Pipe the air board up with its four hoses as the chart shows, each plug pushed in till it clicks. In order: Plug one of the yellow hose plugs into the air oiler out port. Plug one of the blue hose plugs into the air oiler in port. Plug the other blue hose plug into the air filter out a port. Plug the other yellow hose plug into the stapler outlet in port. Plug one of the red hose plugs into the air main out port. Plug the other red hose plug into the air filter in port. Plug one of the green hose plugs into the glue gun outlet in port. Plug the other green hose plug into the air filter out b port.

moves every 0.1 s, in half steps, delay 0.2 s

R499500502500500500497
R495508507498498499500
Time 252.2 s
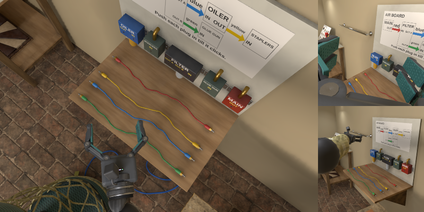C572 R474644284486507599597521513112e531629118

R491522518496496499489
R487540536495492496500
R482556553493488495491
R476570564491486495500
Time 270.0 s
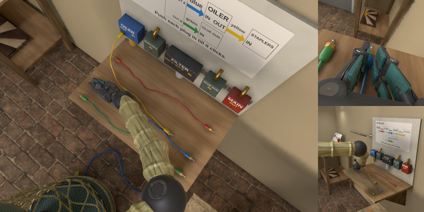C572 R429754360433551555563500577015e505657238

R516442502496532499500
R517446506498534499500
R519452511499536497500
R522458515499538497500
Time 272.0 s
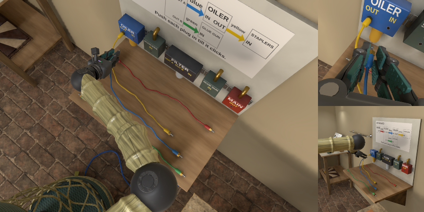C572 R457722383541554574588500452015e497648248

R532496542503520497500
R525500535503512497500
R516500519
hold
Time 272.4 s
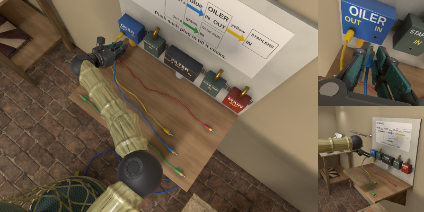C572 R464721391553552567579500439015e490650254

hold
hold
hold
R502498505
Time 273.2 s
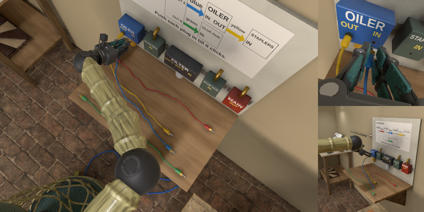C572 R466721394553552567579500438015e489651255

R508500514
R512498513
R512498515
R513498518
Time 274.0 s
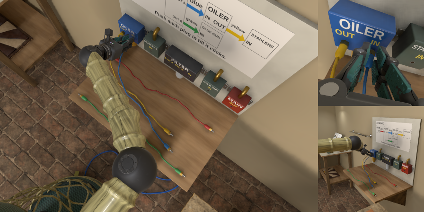C572 R470721399552554567579500439015e487652256

hold
hold
hold
R503500503
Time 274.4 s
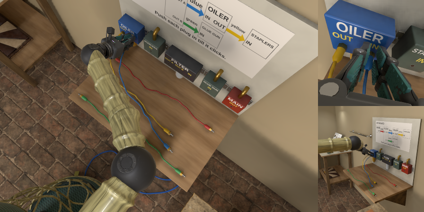C572 R471721400552554567579500439015e486652257

R499500497
R497500497
hold
hold
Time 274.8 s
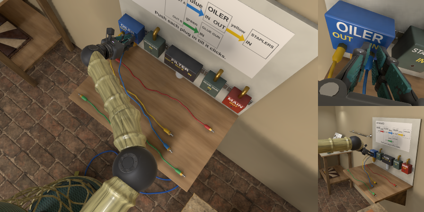C572 R471721400552552568579500439015e487652257

hold
R497498497500500500515
hold
hold
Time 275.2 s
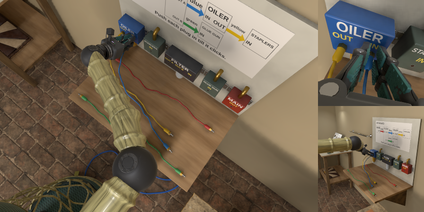C572 R471721400552552568579500439015e487652257

hold
R498498493497504501500
R494490481497508503500
R495484462497514503500
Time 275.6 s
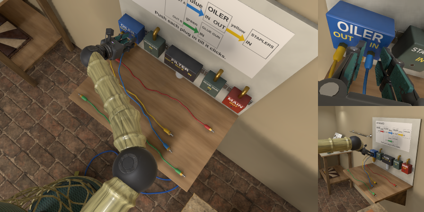C572 R471721399552552568579500439030e487652256

R501488439495522502500
R511496423495530502500
R521502414497536503500
R526508412497538503500
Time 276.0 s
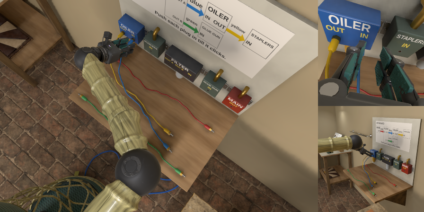C572 R471718389559555559571500429030e489650255

R530512409497538501500
R531516409498538499500
R536518409500540500500
R536520409499540502500
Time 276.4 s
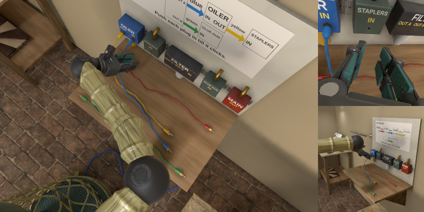C572 R476720370571557541549500413030e494650250

R536522409498540499500
R536522409498540499500
R537522411498540499500e517506483
R537524411498540499500e509472493
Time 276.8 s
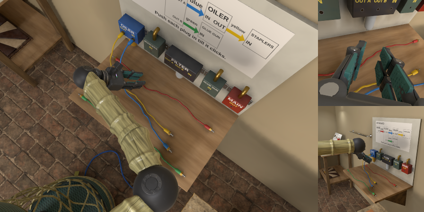C572 R483724350580557519523501403030e500653245

R537526411498540499500e504446500
R536524413498540499500
R536524415498540499500
R536532413498540499500
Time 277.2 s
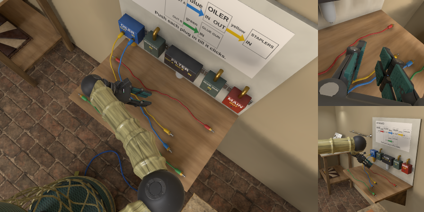C572 R491729330582557496494501400030e503648241

R537528418499540497500
R534530421497540497500
R532532425497540497500
R531536428497538497500
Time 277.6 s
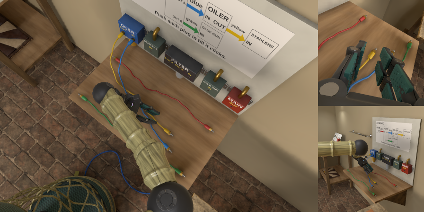C572 R499735312578556472466501406030e509654235

R531536433497538497500
R528536442497538497500
R523538455497534497500
R518538468497528497500
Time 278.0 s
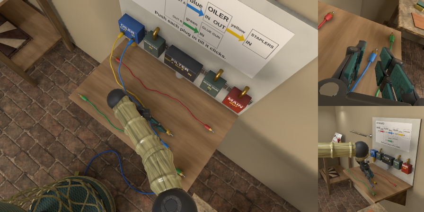C572 R506744295567553448438500421030e512656230

R513530483497522497500
R507520492497514497500
hold
hold
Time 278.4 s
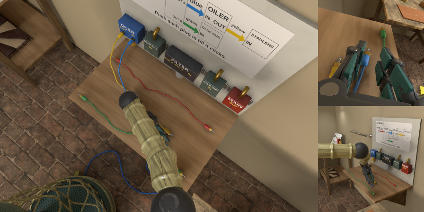C572 R509750291559550436426500432030e511658231

hold
hold
hold
hold
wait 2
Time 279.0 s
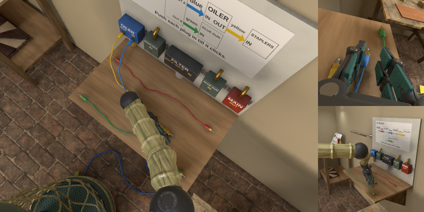C572 R509751290558550436426500433030e510659232

hold
R499498502
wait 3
R500502500e495486509
R504504501e490476515
R506506502e491480514
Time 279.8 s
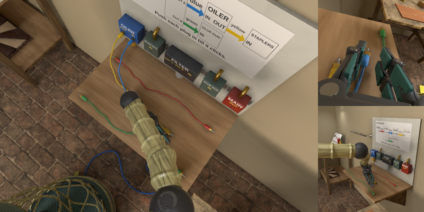C572 R509751291558550436426500433030e510659232

R506508502e495492507
R508510501e496494505
R506508500501502503500e491484512
R504506500e492480510
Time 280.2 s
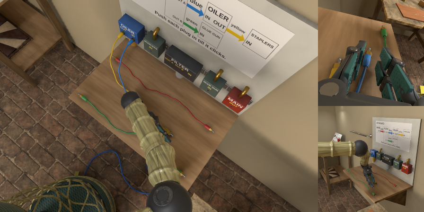C572 R510752291558550436426500433030e509655235

R501508498500500500500e492488510
R501512496e493494508
R504510495e496494505
R502508494e496492505
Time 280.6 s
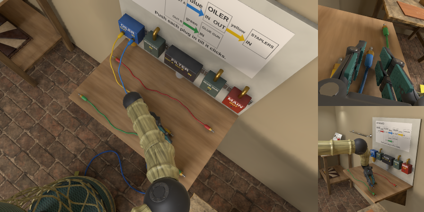C572 R511754291557550435425500433030e507652237

R500508496e492488510
R500500500e500500500
Re508514490
hold
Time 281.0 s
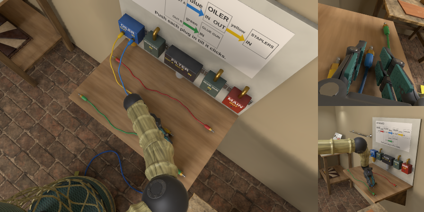C572 R512756290558550435425500433030e505650239

hold
hold
hold
R503498499e496488505
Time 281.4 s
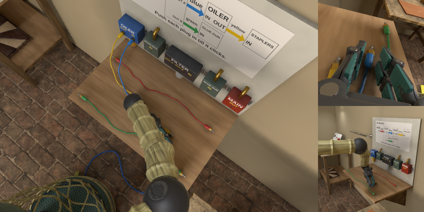C572 R512756290558550435425500433030e506652238

R504498500500500500470e493480508
hold
hold
hold
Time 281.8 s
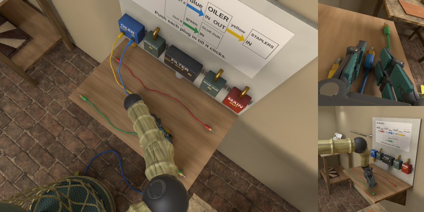C572 R512756290558550435425500433030e506650239

R497498501500498500500
R493488508502494501500
R487474517501488503500
R483460528501480503500e454412545
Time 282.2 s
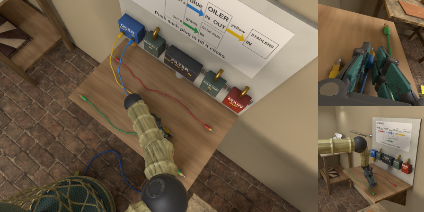C572 R512756290558550436426500433015e505649239

R480452537503474503500e443394551
R479448545503468503500
R483454547503464503500
R490462545501464503500
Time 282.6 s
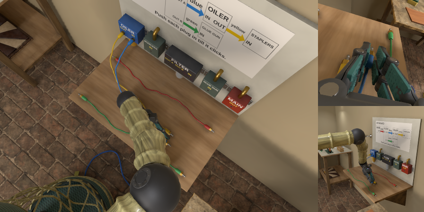C572 R509748296566552445436500423015e498635245

R488466549499462502500
R486468548500462500500e497474497
R489470547502462501500
R494474545502464501500
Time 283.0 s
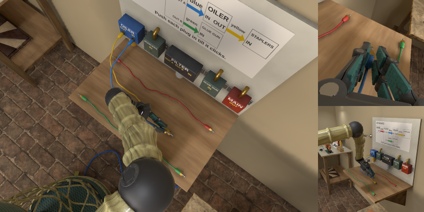C572 R506739306577554466460499408015e494624247

R493474547502462501500
R491476548500462500500
R492478544500462500500
R495478543502462501500
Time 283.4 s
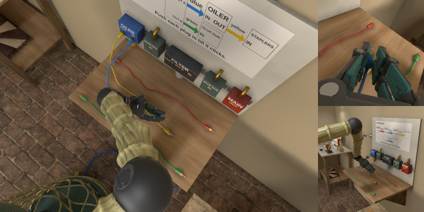C572 R504733317583554489487500401015e493617246

R496478545502462501500
R493480547500462500500
R495482547500462500500
R496482545500462500500
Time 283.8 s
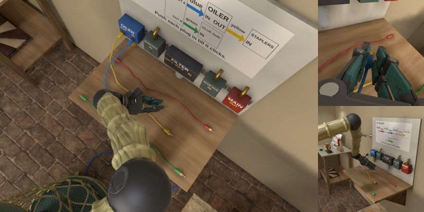C572 R502729327583554513515500401015e492611245

R497482548502462501500
R498482551502462501500
R498484551502462501500e505482487
R499484553503462499500e507486488
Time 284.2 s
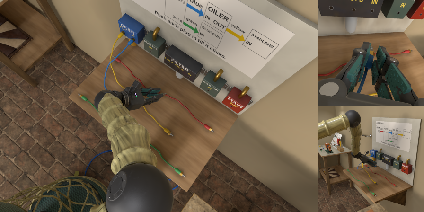C572 R502724337576554536543499410015e493606242

R503486556503464499500
R508490558503466499500
R513494558503468499500
R516500549503478499500
